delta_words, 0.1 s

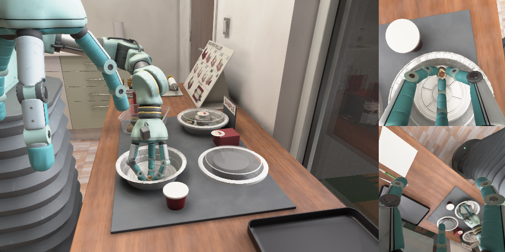R -144 112 266, 0 100 0, -29 0 96, 142, tips 0 -82 147, 71 41 147, -71 41 147. L -94 393 554, 2 91 -41, -85 -20 -48, 19, tips 0 18 147, 15 -8 147, -15 -8 147. Base. Camera 425, 1 41 91, 100 -2 0

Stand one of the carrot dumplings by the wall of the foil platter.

R right 0 L right 0 open 3t500503499i502498499m498498499 B500500500
